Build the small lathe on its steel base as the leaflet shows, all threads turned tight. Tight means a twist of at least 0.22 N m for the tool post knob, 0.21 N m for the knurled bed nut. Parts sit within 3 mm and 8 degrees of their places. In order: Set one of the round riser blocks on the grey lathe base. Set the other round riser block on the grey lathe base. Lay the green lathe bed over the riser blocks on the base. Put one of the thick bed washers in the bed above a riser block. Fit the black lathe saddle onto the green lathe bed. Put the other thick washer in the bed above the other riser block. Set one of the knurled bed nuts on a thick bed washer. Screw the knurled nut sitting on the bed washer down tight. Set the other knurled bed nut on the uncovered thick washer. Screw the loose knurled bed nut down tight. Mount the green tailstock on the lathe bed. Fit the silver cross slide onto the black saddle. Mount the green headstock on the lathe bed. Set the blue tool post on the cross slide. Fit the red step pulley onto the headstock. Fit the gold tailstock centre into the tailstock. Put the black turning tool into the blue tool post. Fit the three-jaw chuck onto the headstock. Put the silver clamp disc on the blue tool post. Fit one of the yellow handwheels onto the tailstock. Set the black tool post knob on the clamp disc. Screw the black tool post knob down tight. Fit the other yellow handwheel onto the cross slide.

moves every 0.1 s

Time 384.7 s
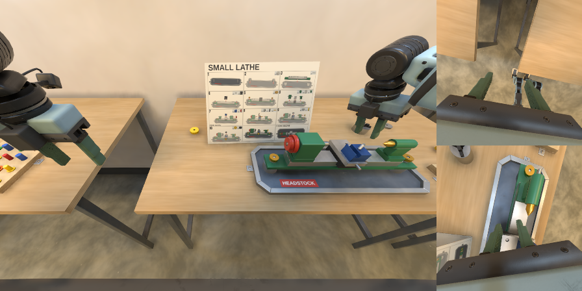C546 R615573340532594489546475415031e625522273 L425560303500600500600500500069e364522260 E500546

R478510518489477518500
R478509518490476518500
R478509518492476519500
R479511517494476520500
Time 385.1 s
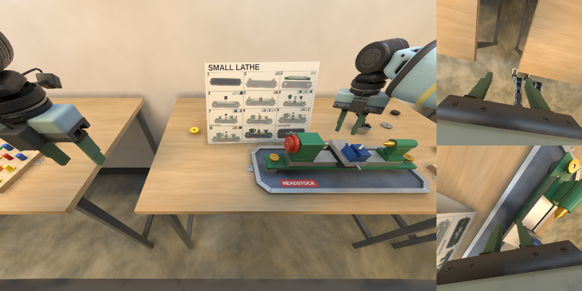C546 R606577348509598481577481439031e617525282 L425560303500600500600500500069e364522260 E500546

R481514516495478518500
R484515514497481516500
R489515510498487511500
R495513505499493505500
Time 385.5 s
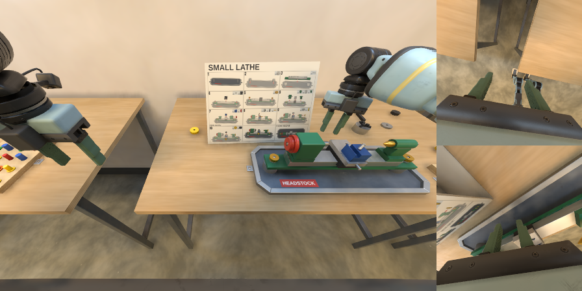C546 R599584353492597476593499463031e609531289 L425560303500600500600500500069e364522260 E500546

R498507501e498500500
R500502500501500500500
hold
hold
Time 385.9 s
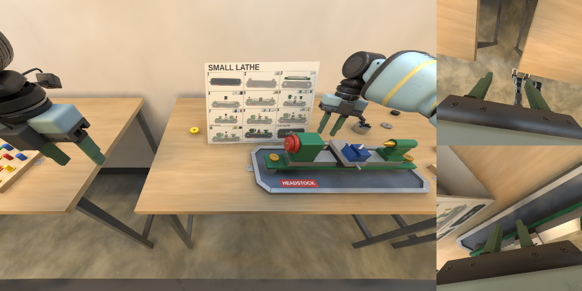C546 R599585354491597476594500465031e608531290 L425560303500600500600500500069e364522260 E500546

hold
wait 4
B500499500
B500497501
B501495502
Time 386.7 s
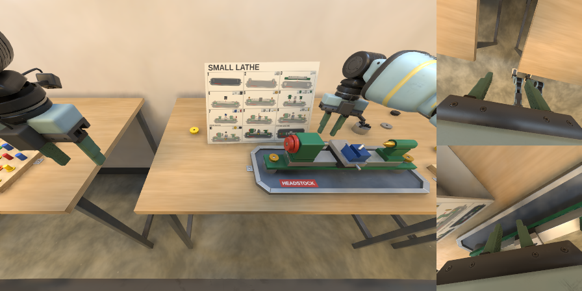C546 R599585354491597476594500465031e608531289 L425560303500600500600500500069e364522260 E500546

R501500501 B501492502
R501500501 B502489503
B502485504
B502483504
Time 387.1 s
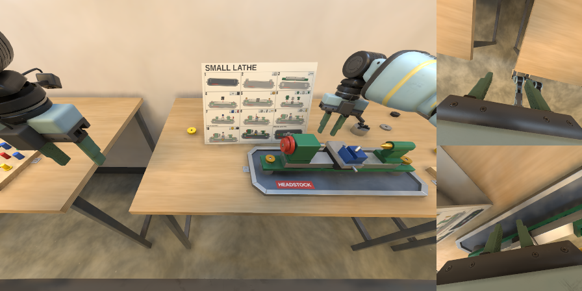C546 R599585354491597476594500465031e608531289 L425560303500600500600500500069e363522260 E500546

B503480505
B503478506
B504476507
B504473507
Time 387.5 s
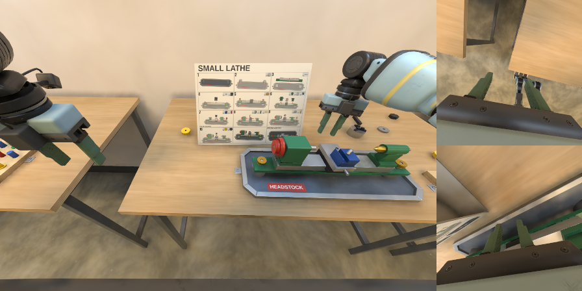C546 R599585354491597476594500465031e607531289 L425560303500600500600500500069e363522260 E500546

B504471507
B504469508
B505467509
B505466509
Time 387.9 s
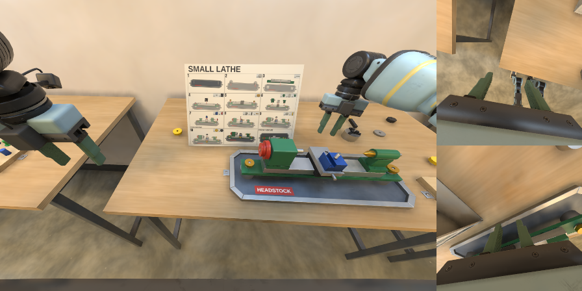C546 R599585354491597476594500465031e607531289 L425560304500600500600500500069e363522260 E500546

B505464509
B505463509
B506462510
B506462511
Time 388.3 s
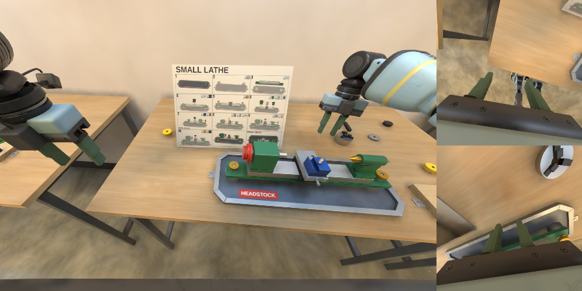C546 R599585354491597476594500465031e606531289 L425560303500600500600500500069e362522260 E500546

B506460511
B506460511
B506459510
B506460510
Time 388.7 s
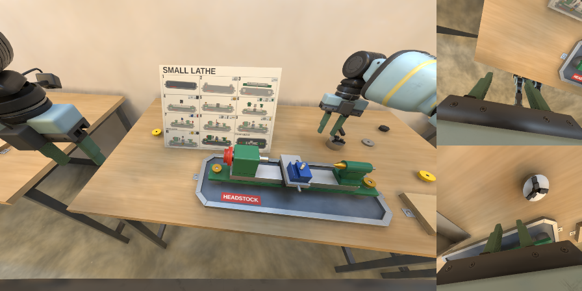C546 R599585354491597476594500465031e606531289 L425560303500600500600500500069e362522260 E500546

B506460511
B505461511
B505461510
B506462510
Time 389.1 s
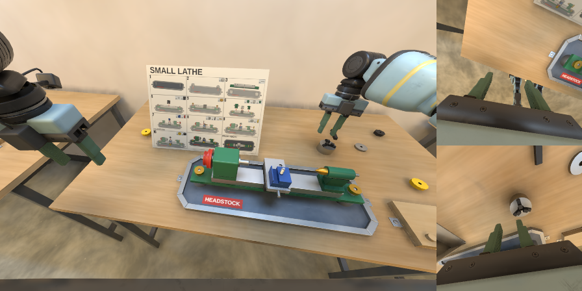C546 R599585354491597476594500465031e606531289 L425560304500600500600500500069e362522260 E500546

B506462510
B505464509
B505466509
B505467509
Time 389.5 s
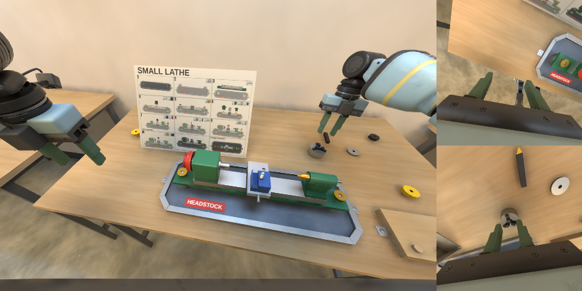C546 R599585354491597476594500465031e607531289 L425560303500600500600500500069e362522260 E500546

B504468508
B504471507
B504473507
B504475507
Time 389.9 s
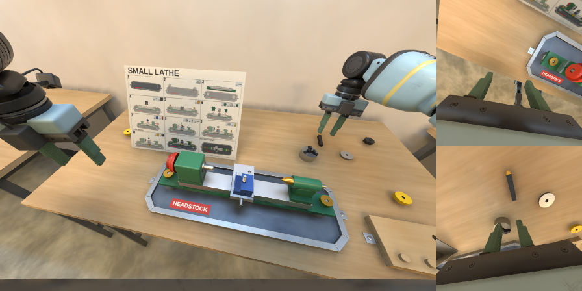C546 R599585354491597476594500465031e607531289 L425560303500600500600500500069e363522260 E500546

B503478506
B503480505
B502483505
B502486504
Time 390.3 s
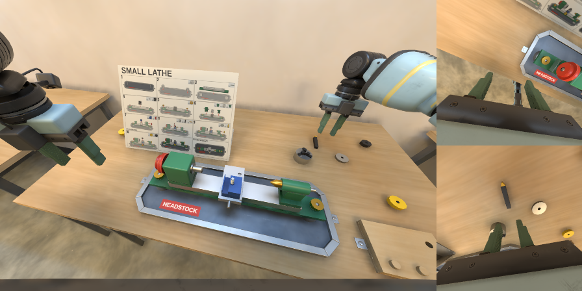C546 R599585354491597476594500465031e608531290 L425560303500600500600500500069e364522260 E500546

B502488503
B501491502
B501494502
hold
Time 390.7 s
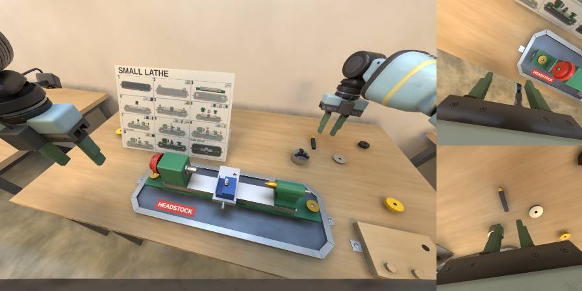C546 R599585354491597476594500465031e608531290 L425560303499600500600501500069e364522260 E500546

hold
hold
hold
hold
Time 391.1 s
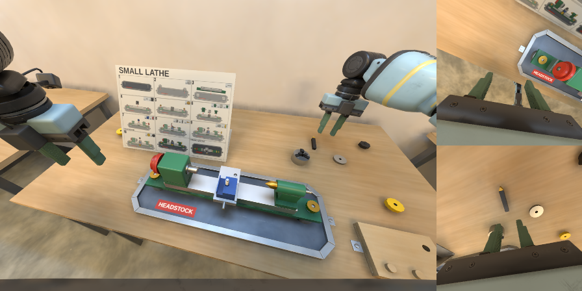C546 R599585354491597476594500465031e608531290 L425560303500600500600500500069e364522260 E500546

R499507500
R498515500
R497523500
R497527500
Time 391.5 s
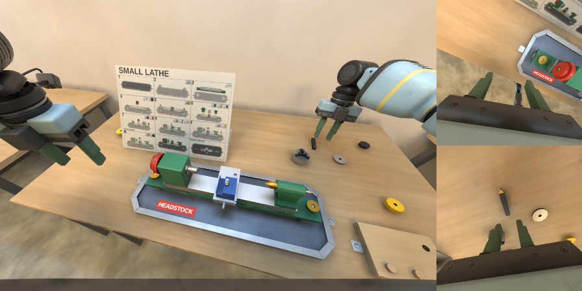C546 R598591354491597476594500465031e608534290 L425560303500600500600500500069e364522260 E500546

R497529500
R498528500
R500523500
R500516500
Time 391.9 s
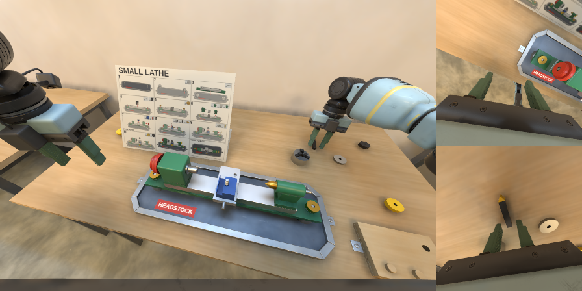C546 R597603353491597476594500465031e608539290 L425560303500600500600500500069e364522260 E500546

R500509501
hold
hold
hold
R500500499500500500469
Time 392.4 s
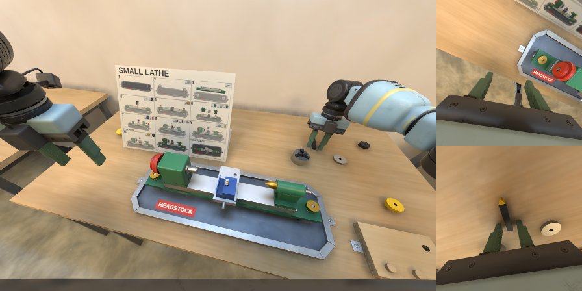C546 R597605354491597476594500465031e607541291 L425560303500600500600500500069e364522260 E500546

hold
R500500500
hold
hold
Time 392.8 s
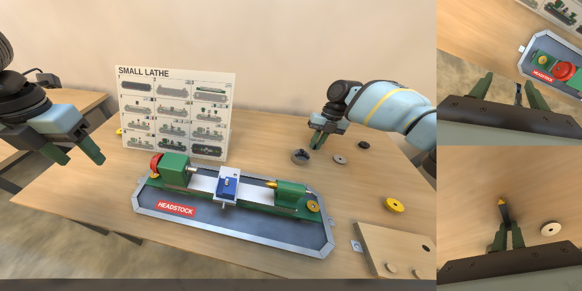C546 R597605354491597476594500465011e607541290 L425560303500600500600500500069e364522260 E500546

hold
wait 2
R500492500
R499484499
R495478493e510486494
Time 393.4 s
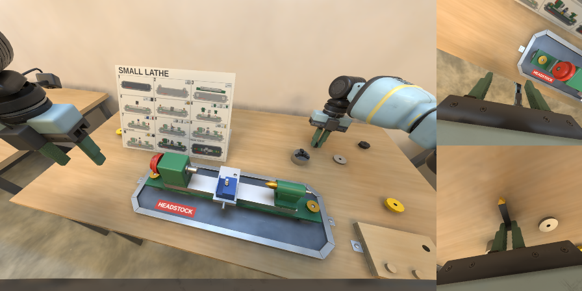C546 R597600353491597476594500465011e608539290 L425560303500600500600500500069e364522260 E500546

R488476485e517484488
R480475475500499500500e523485482
R472474467e523486482
R469476463499499501500
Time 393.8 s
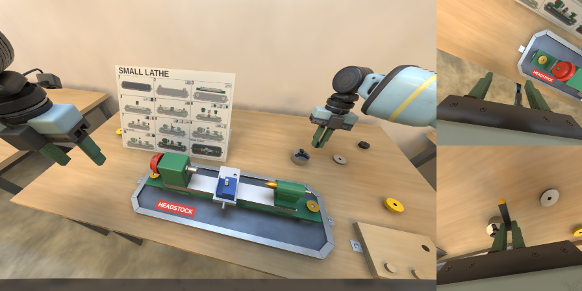C546 R587590342492597477594500466011e617533283 L425561304500600500600500500069e364522260 E500546

R467476462499499501500
R468478462499499500500
R467478461499499500500
R467478461499498500500e508489490
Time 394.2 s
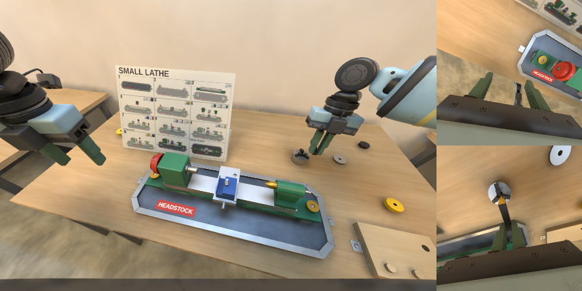C546 R573580326492597476595500468011e623529277 L425561304500600500600500500069e364522260 E500546

R467479462e504488494
R466480463e501491498
R464481463499499501500e497490500
R463481464499498501500
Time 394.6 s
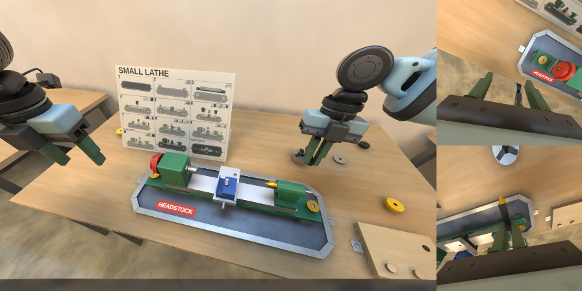C546 R559572310492597476595500470011e624524275 L425560303500600500600500500069e364522260 E500546

R461483465
R459485467500498500500
R457486469
R456489470499498500500
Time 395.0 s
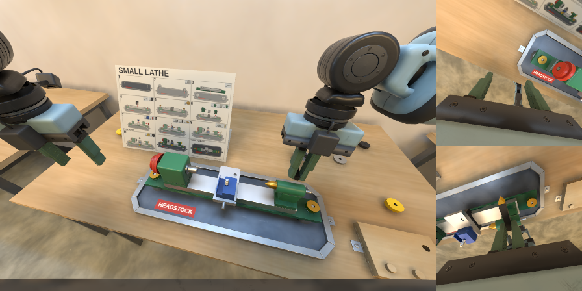C546 R541565296493597476596500472011e618519280 L425560303500600500600500500069e364522260 E500546

R455491473e469485520
R452494476499498501500e465485521
R450497478500498501500e461486521
R450500480500498500500
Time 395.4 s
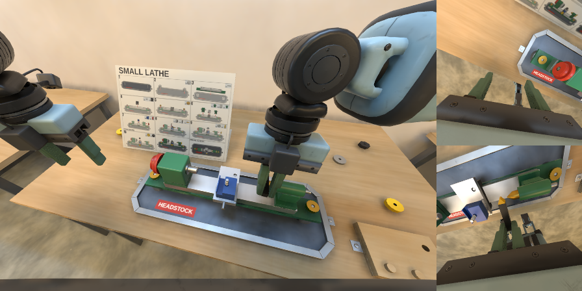C546 R523564288494597475597500475011e603514289 L425561304500600500600500500069e364522260 E500546

R450501481
R451504483500499501500
R455507485500498501500
R467512488
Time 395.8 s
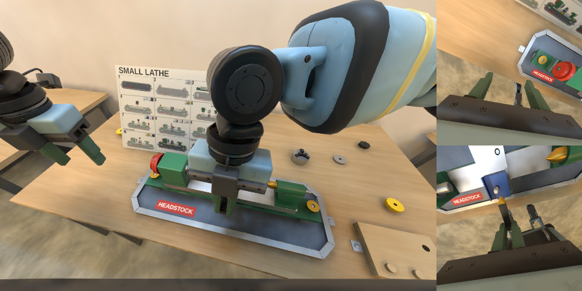C546 R500566279494597475597500477011e583511297 L425560303500600500600500500069e364522260 E500546

R480514493
R492510498
R498505500
hold
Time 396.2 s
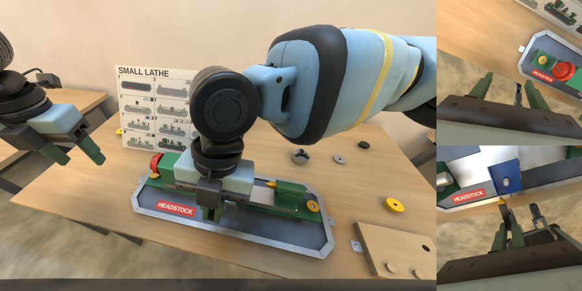C546 R497570278494597475597500477011e577513299 L425560303500600500600500500069e364522260 E500546

hold
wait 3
R501505501
R502510502e501501500
R502511504
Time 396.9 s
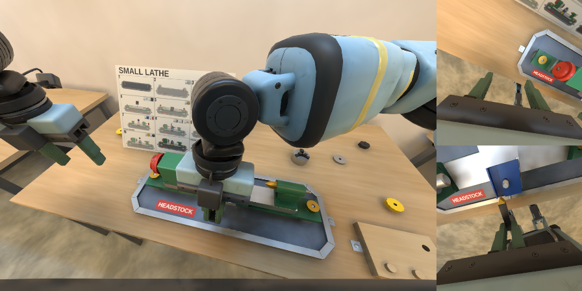C546 R497571278494597475597500477011e577513299 L425560303500600500600500500069e364522260 E500546

R501509507
R502506511
R503501515
R504499518
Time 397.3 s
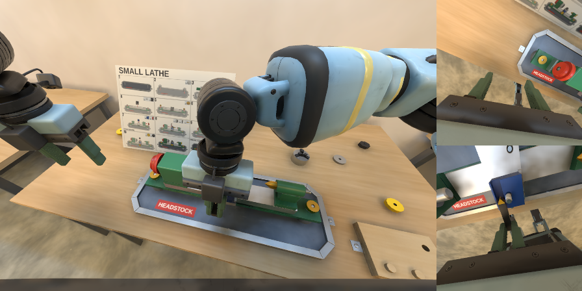C546 R498574283494597475597500477011e579515299 L425561304500600500600500500069e364522260 E500546

R504500517
R503503512
R501504506
R500503502
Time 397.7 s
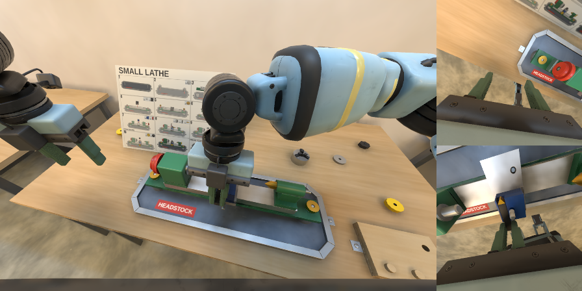C546 R499575288494597475597500477011e580517299 L425561304500600500600500500069e364522260 E500546

hold
hold
hold
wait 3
R500501500499500500514
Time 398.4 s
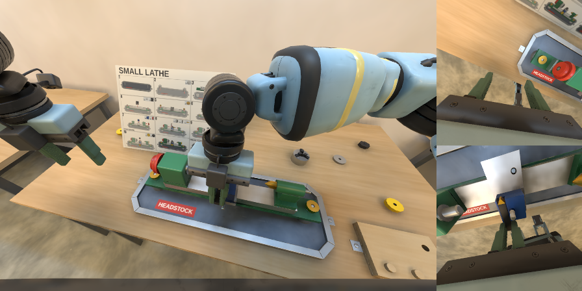C546 R499575288494597475597500477011e580517299 L425561304500600500600500500069e364522260 E500546

hold
hold
hold
R500495500
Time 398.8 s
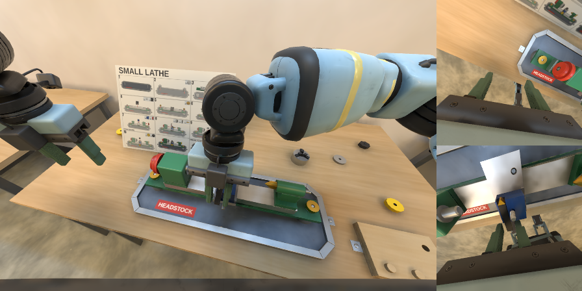C546 R499576288494597475597500477025e580517299 L425561304500600500600500500069e364522260 E500546

R500487500
R505479503500501501500
R513473508499504503500
R524475516497508505540
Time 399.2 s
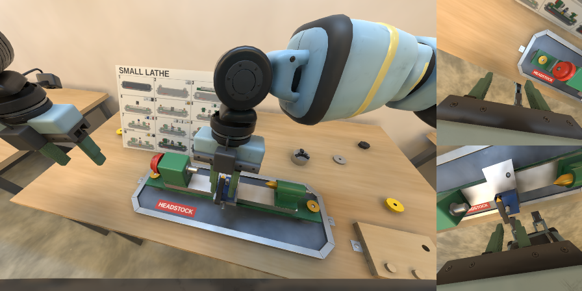C546 R503566291490596474596503473026e584514298 L425561304500600500600500500069e364522260 E500546

R533481523495511507540e542503486
R539488527494513508540e548508482
R540492528494513508528
R541495528493513508500
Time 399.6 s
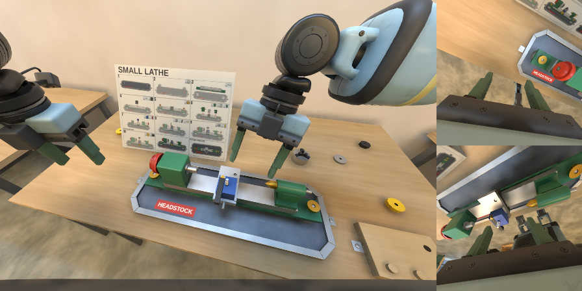C546 R520560302474592469589510455074e603517290 L425560303500600500600500500069e364522260 E500546

R541496528492513508500
R541498528492513507500
R541499529491513507500
R540499528491512507500e520511485
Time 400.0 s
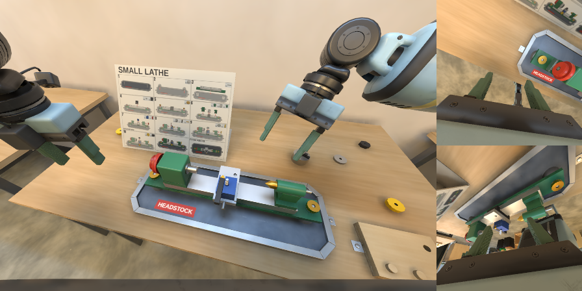C546 R538560314457583465577513437074e616525283 L425560303500600500600500500069e364522260 E500546

R541498529491512507500e515508488
R541499529490511507500e510510492
R541502529489511507500e505511497
R540506529489510507500e501510500
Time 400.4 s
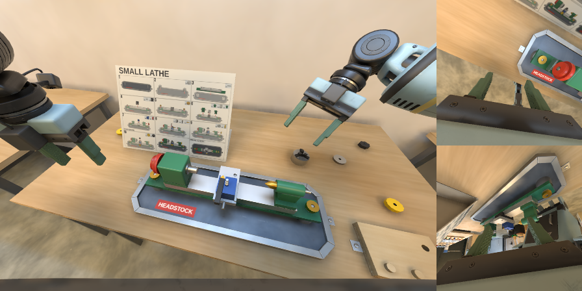C546 R555561326443572461564510424074e621530279 L425561304500600500600500500069e364522260 E500546

R539511527489510507500
R537519525490509506500
R533528523491508505500
R526537519492506504500
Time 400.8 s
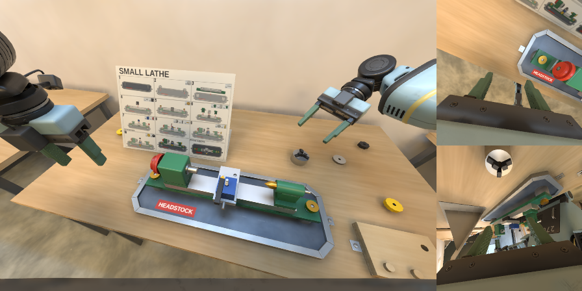C546 R569568335432562460554504416074e619536281 L425561304500600500600500500069e364522260 E500546

R518543514494504502500
R510541509497502501500
R504534504
R501522501
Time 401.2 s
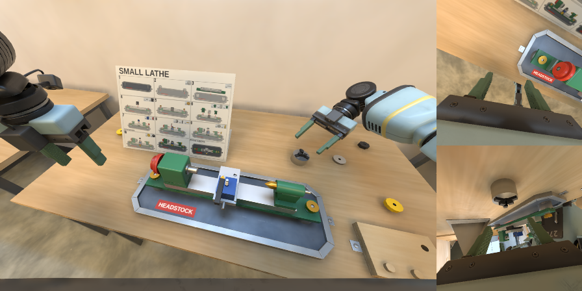C546 R575586339429557459551500414074e614545285 L425561304500600500600500500069e364522260 E500546

R500510500
hold
R499501500
Re501496500
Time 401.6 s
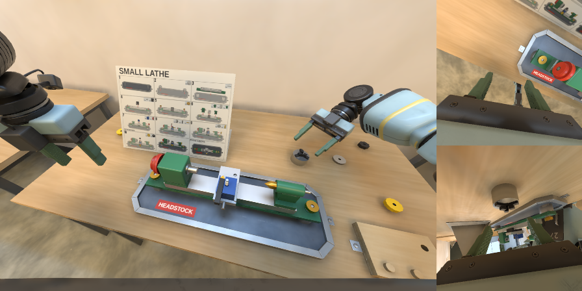C546 R575588339429557459551500414074e614546285 L425561304500600500600500500069e364522260 E500546

R500500500
hold
hold
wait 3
R499501500
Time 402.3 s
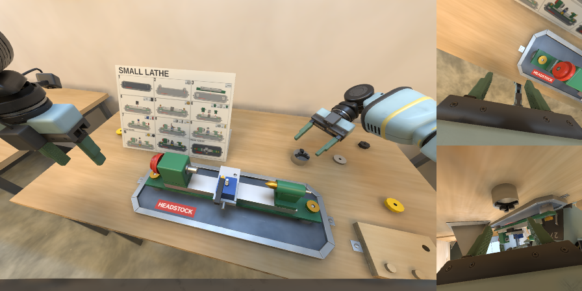C546 R575587339429557459551500414074e614544285 L425560303500600500600500500069e364522260 E500546

hold
R500500500499500500500
hold
hold
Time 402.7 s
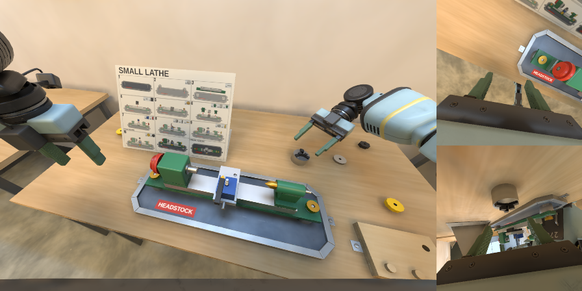C546 R575587339429557458551500414074e614544285 L425560303500600500600500500069e364522260 E500546

R500508498
R500517497
R501526498
R501529500
